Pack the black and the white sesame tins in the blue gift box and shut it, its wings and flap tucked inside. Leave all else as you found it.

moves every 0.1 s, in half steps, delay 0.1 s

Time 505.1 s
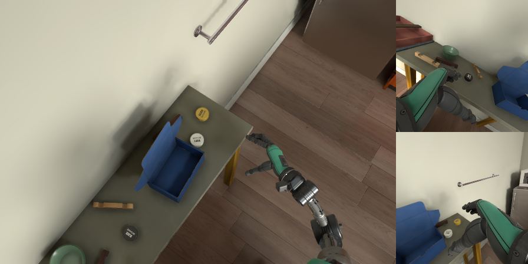C568 R539801355423559525506468595096t515488623i521606624m504606625r487607622l472604602e611858303 L473828264500551586600494504096t515512623i521394624m504394625r487393622l472396602e506866165

hold
B500497500
B501490499
B503481499
B504471498
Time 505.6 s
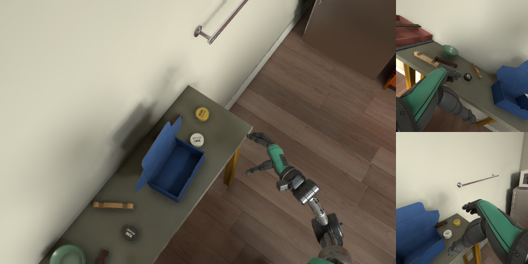C568 R540801358423559525506467594096t515488623i521606624m504606625r487607622l472604602e613858307 L475828267500550586600494503096t515512623i521394624m504394625r487393622l472396602e508866169

B505461497
B506454497
B507448497
B507444496
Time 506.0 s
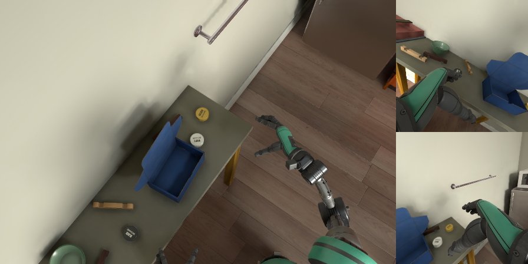C568 R549801374423559526507468594096t515488623i521606624m504606625r487607622l472604602e619858319 L482828283501551586600494503096t515512623i521394624m504394625r487393622l472396602e513866182

B508440496
R502500501 B508439496
B508439496
B507440496
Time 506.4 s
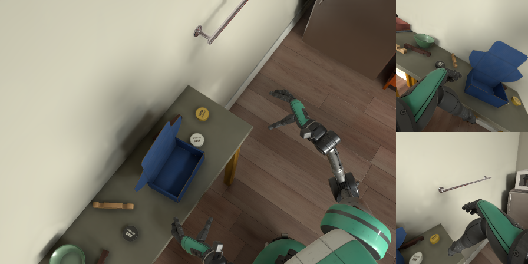C568 R562802399423559526508468594096t515488623i521606624m504606625r487607622l472604602e631858342 L494828309502551586600494501096t515512623i521394624m504394625r487393622l472396602e524866207

B507443496
B507448496
B506454497
B505461497
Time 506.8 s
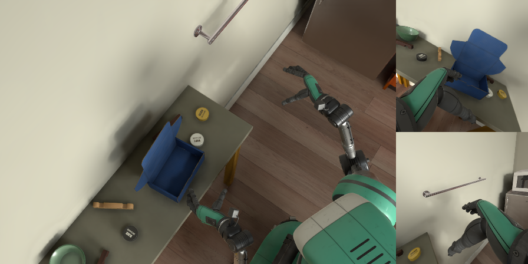C568 R575802421424559527509468594096t515488623i521606624m504606625r487607622l472604602e643858364 L506828333503551586600494500096t515512623i521394624m504394625r487393622l472396602e534866230

B504470498
B503480499
B501489499
hold
